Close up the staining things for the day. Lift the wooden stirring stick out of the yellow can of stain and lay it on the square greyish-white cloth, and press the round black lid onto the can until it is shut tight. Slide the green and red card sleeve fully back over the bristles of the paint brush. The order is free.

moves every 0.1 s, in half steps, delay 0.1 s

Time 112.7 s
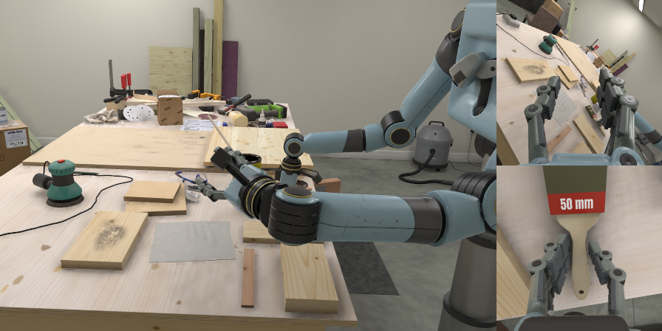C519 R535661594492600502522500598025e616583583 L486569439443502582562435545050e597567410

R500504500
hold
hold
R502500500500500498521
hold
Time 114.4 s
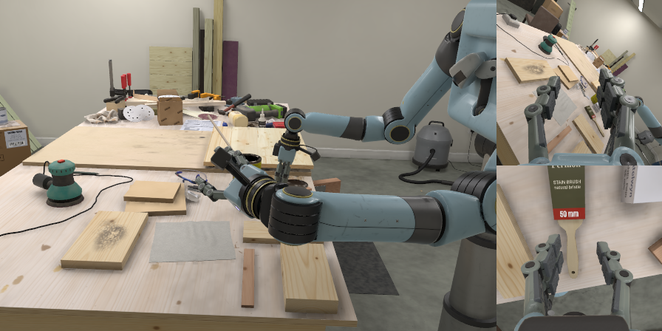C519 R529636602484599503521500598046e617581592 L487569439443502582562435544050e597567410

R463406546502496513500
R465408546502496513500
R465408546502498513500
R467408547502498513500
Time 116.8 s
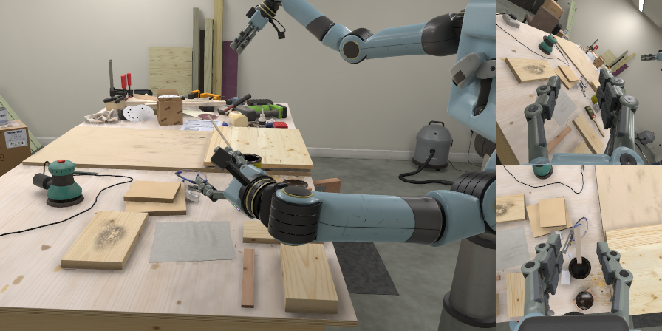C519 R489534653439579505508500600046e586525616 L487569439443502582562435544050e597567410

R500500502500500502500
hold
R502504500 L500504500
R502512498e500514500 L500512500e498512500
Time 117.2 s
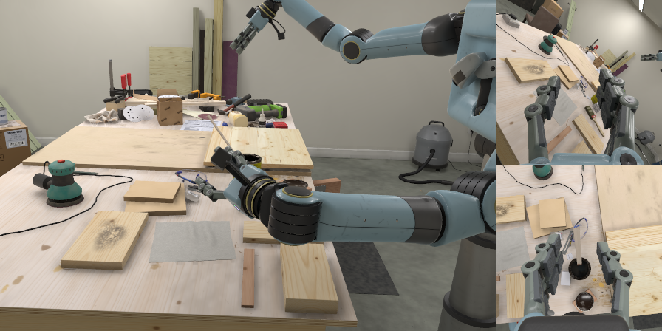C519 R489535653438579505508500600046e587526616 L486569439443502582562435544050e597567410

R500522500e498524500 L502522500e498524500
R500532500e498532500 L502532500e500534500
R500538500e500538500 L500538498e498536500
R502546500e502546500 L500548500e498540502
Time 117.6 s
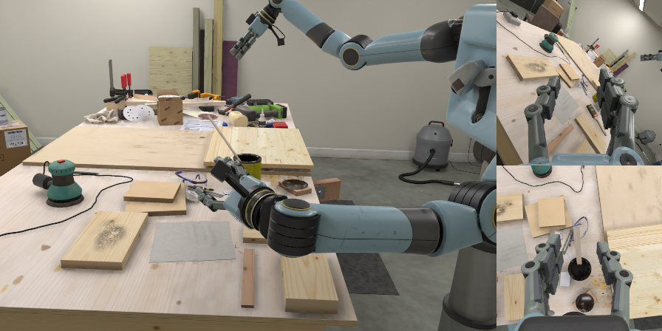C519 R489542653438579505508500600046e587532616 L486576439443502582562435544050e597574410

R502548500e502546500 L502548500e498540502
R502540500e500540500 L502540500e500538500
R502534500e498538500 L502534500e498536500
R502532498e498536500 L502534498e498538500
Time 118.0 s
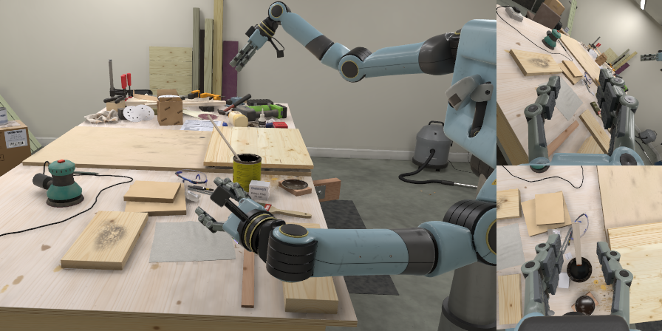C519 R489551653438579505508500600046e587541617 L486585439443502582562435544050e597582410

R500538498e498540500 L500538498e498538500
R500538500e498540500 L500538500e498540500
R500540500e498540500 L500538502e498540500
R502538500e498540500 L502538500e500540500
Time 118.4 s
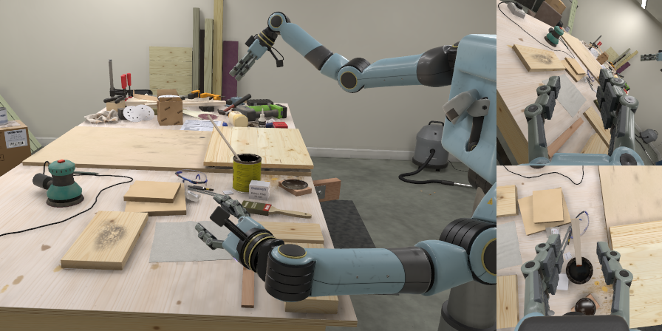C519 R489560653438579505508500600046e587550617 L486594439443502582562435544050e597591410

R502538500e498540500 L502538498e500540500
R502536500e498540500 L502536498e498540500
R500540498e498542500 L500540500e498540500
R500540498e498542500 L500540500e498540500
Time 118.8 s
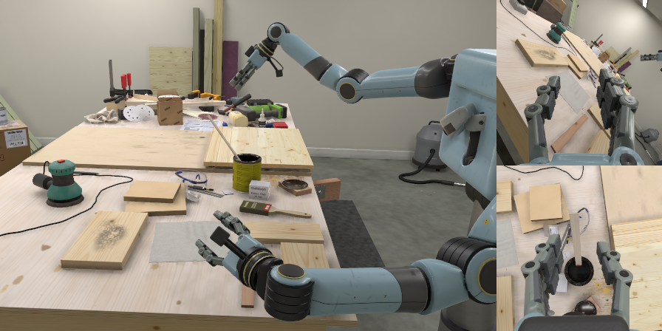C519 R489568653438579505508500600046e587559617 L486603439443502582562435544050e597600410

R502538500e498540500 L502538500e498540500
R502534500e498538500 L502534500e500540498
R502538500e498540500 L502538500e498540500
R500538500e498540500 L500538500e498540500
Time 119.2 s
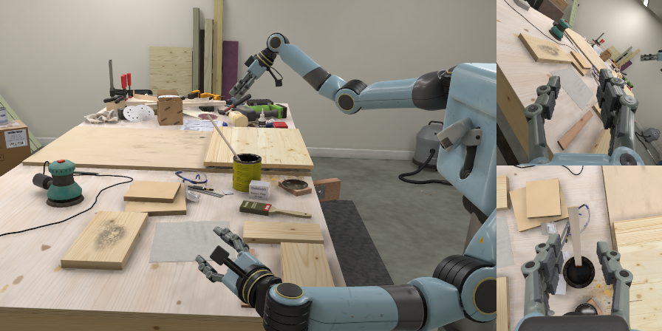C519 R489577653438579505508500600046e587568617 L487611439443502582562435544050e597609410

R500538500e498540500 L500538500e498540500
R502536498e498540500 L502536500e498540498
R502536498e498540502 L502536498e500540498
R502536500e498540500 L502536498e498540498
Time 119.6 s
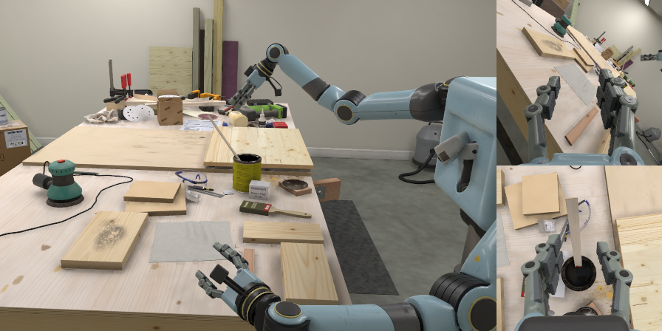C519 R489585653438579505508500600046e587577617 L487619439443502582562435544050e597617410

R500538500e498540502 L500538500e498540500
R500538500e498540502 L500538500e498540500
R502536500e498540502 L502536500e498540498
R502530500e498538502 L502530500e498540498
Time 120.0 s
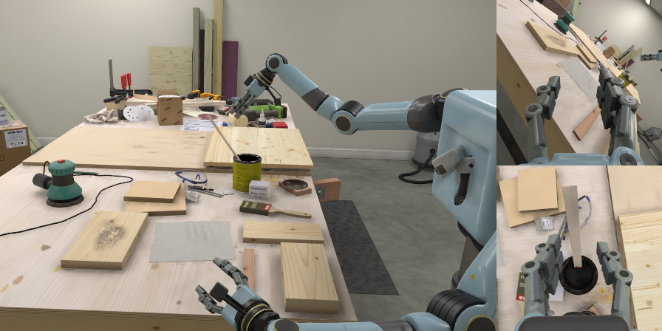C519 R489593653438579505508500600046e587585618 L486628439443502582562435544050e597626410

R502522498e494532501 L502524500e499540496
R502514498e496522499 L500512500e499526496
R502504500 Le498510498
L502498498
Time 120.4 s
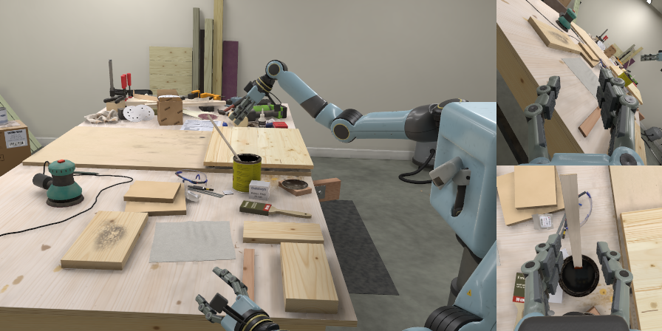C519 R489597653438579505508500600046e586590618 L486631439443502582562435545050e597632409

hold
hold
hold
R488514498
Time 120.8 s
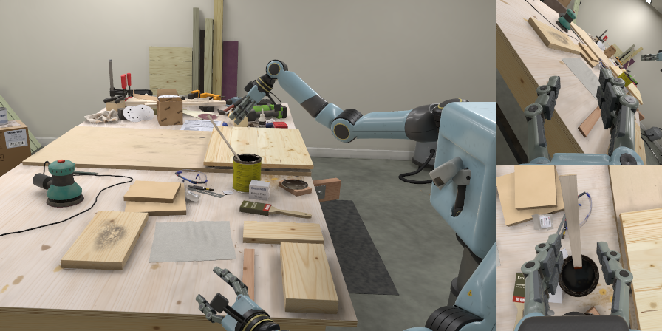C519 R489597653438579505508500600046e586590618 L486631439443502582562435545050e597632409

R474530495500500498500
R463546491500498498500
R459552490500498498500 L500500500
R463546493
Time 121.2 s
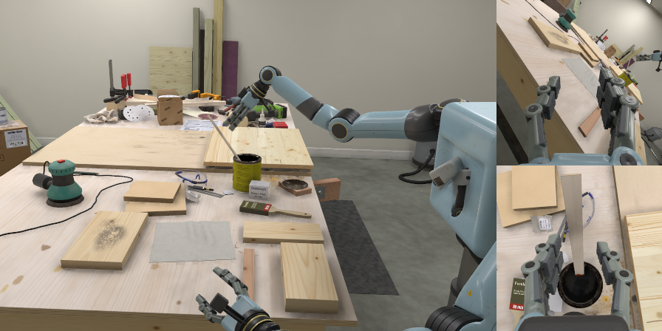C519 R482606651440580504507500600046e582588614 L486631439443502582562435545050e597632409

R472536499500500500500
R480528500
R485522503
R492512500
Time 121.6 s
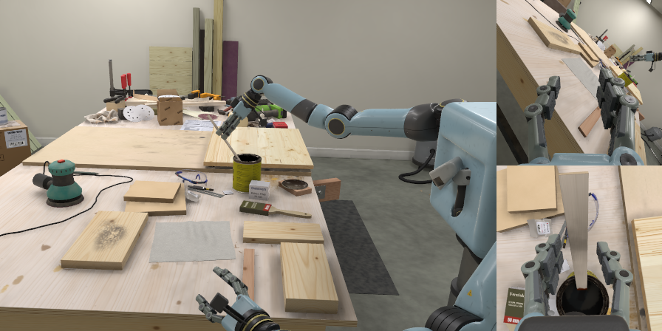C519 R477612651440580504507500600046e579584611 L487631439443502582562435545050e597632409

hold
R500498500
hold
hold
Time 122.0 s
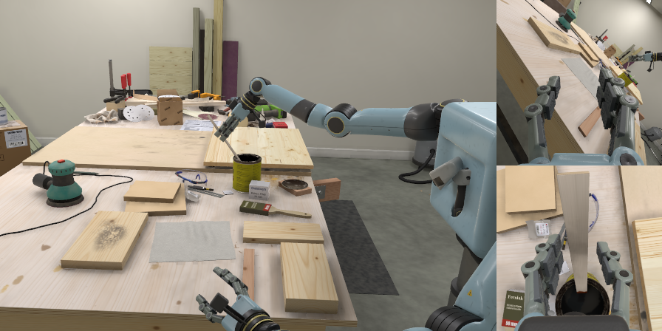C519 R476613651440580504507500600046e579584610 L487631439443502582562435544050e597632409

R500500500500500500466
hold
hold
hold
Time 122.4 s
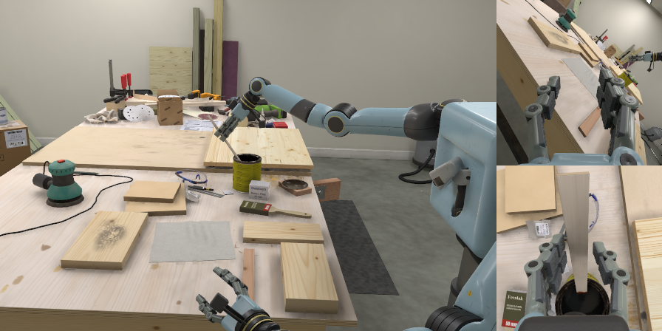C519 R476613651440580504507500600024e578584610 L487631439443502582562435544050e597632409

hold
R502498500
R502496500
R500476500502500502500
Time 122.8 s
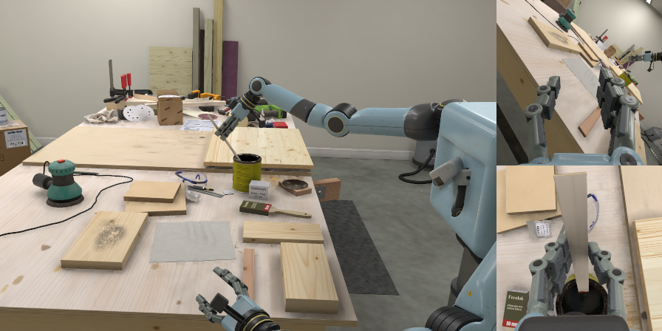C519 R476613651440580504507500600021e579584610 L487631439443502582562435544050e597632409

R500454500501500506500
R498436498500500508500
R498430498500500508500
R496426499500500508500
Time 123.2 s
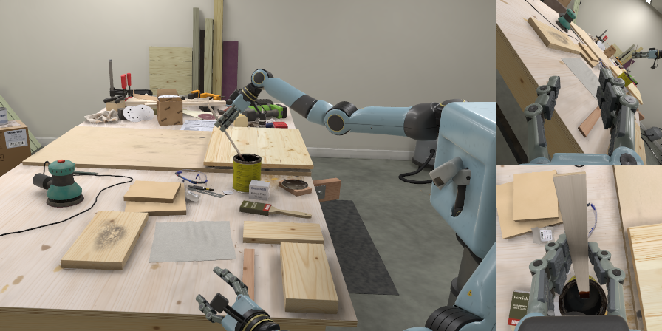C519 R476600651435576505507500600021e578581611 L487631439443502582562435544050e597632409

R498426500500500508500
R498426500500500510500
R498426500500500510500
R496426499500500510500
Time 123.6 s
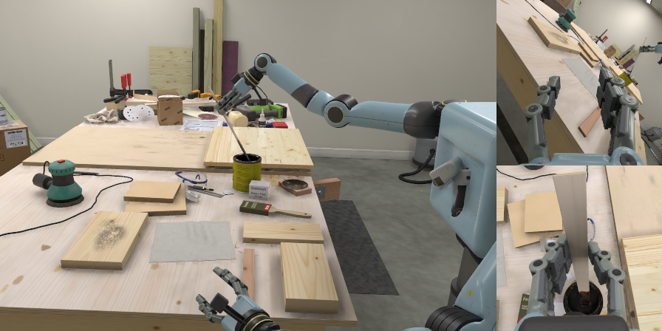C519 R475584651430572505507500600021e578575611 L487631439443502582562435544050e597632409

R496428497500500508500
R498440498501500506500
R500454500501500506500
R500474502
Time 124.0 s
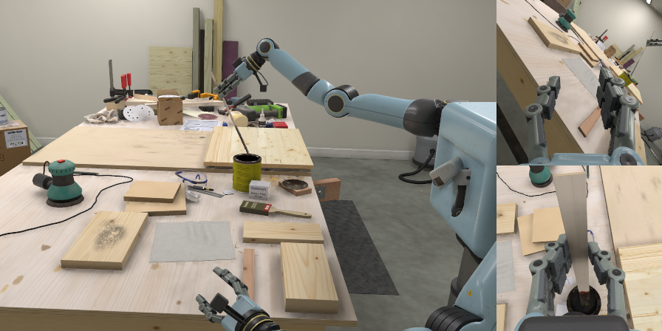C519 R474571651427568505507500600021e577567610 L487631439443502582562435544050e597632409

hold
hold
hold
hold
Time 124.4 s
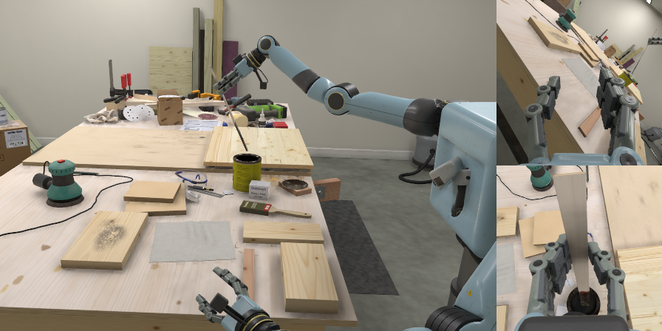C519 R474570651426567505507500600021e577566610 L487631439443502582562435544050e597632409

hold
R502498498
hold
hold
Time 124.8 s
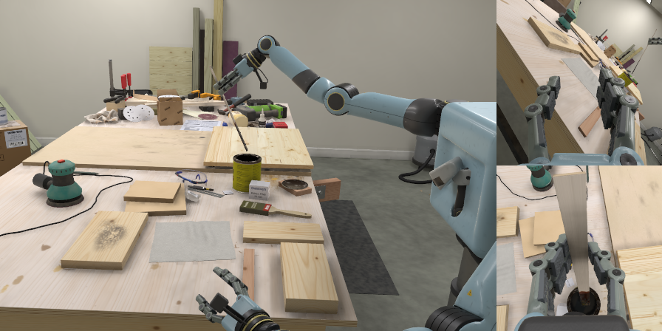C519 R474570651426567505507500600021e577567610 L487631439443502582562435544050e597632409

hold
hold
hold
hold
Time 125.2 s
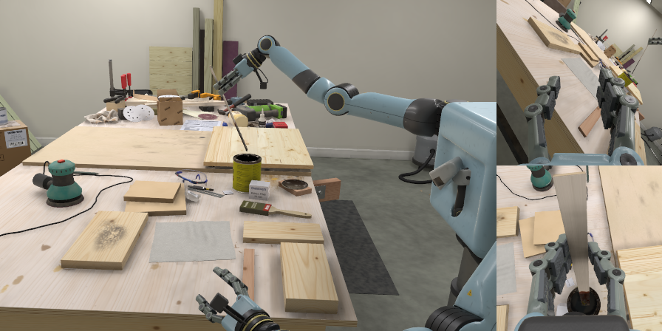C519 R474570651426567505507500600021e577567610 L487631439443502582562435544050e597632409

hold
hold
hold
hold
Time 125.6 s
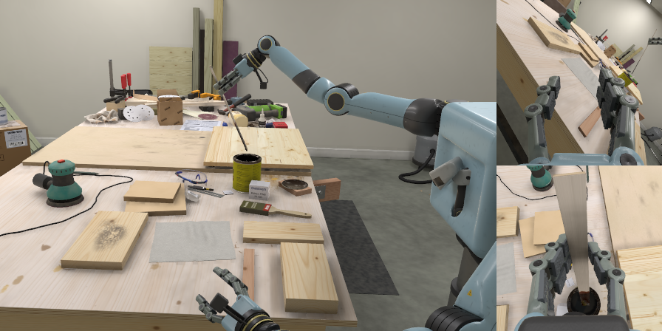C519 R474570651426567505507500600021e577567610 L487631439443502582562435544050e597632409

hold
hold
hold
R502504490496506499500
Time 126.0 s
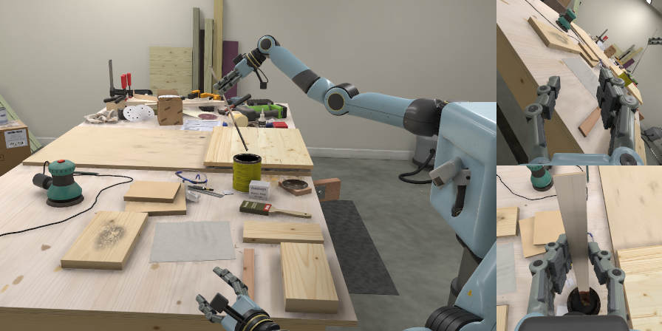C519 R474570651426567505507500600021e577567610 L487631439443502582562435544050e597632409

R502510480491514496500
R502518468487522495500
R504522458483526493500
R505526454481530492500
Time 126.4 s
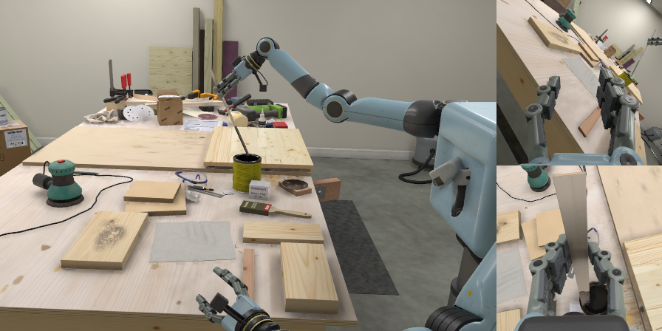C519 R475574645430570510522509597021e576575608 L487631439443502582562435545050e597632409

R503526454481532492500
R503528454481532492500
R503528454479530492500
R505530454479530492500
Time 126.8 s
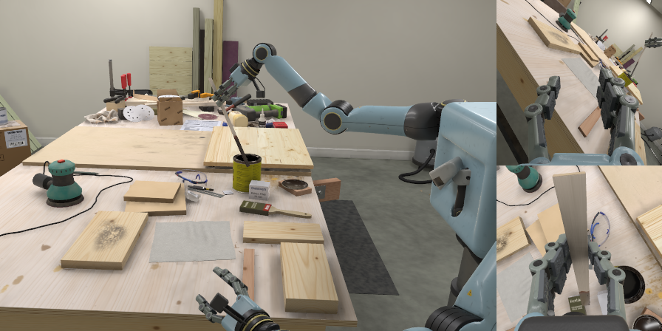C519 R475580635437576515545521587021e573581602 L487631439443502582562435544050e597632409

R505530454481532492500
R503534452481532492500
R503534452479530492500
R505536454479530492500
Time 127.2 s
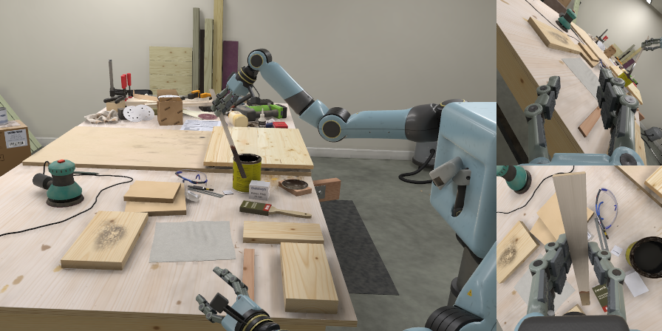C519 R476587624445582518565529570021e571585596 L486631439443502582562435544050e597632409

R505538454481532492500
R503538452481532492500
R505540452479530492500
R505542452479530492500
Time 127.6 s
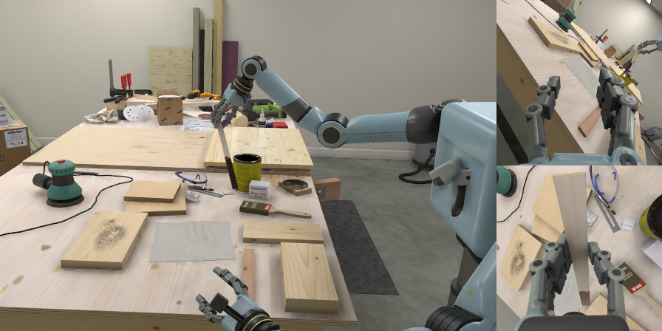C519 R477596614454587517581534547021e569589589 L486631439443502582562435544050e597632409

R505542454481532492500
R503542452481532492500
R505544452479530492500
R505544452479530494500
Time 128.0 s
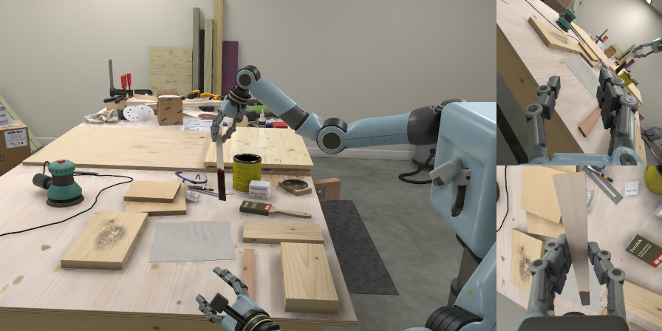C519 R478606604463592514592534521021e568591584 L487631439443502582562435544050e597632409

R505546452481530494500
R505546452481530492500
R503546452479532492500
R503548452479532492500
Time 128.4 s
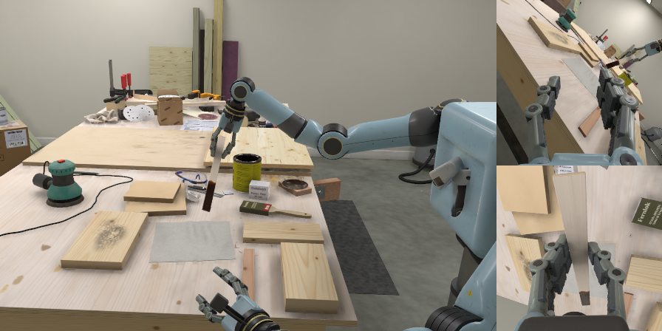C519 R478616593471595508595530494021e567594579 L487631439443502582562435544050e597632409

R503552452481530492500
R505552452481530494500
R505554452481532494500
R503554452479532494500
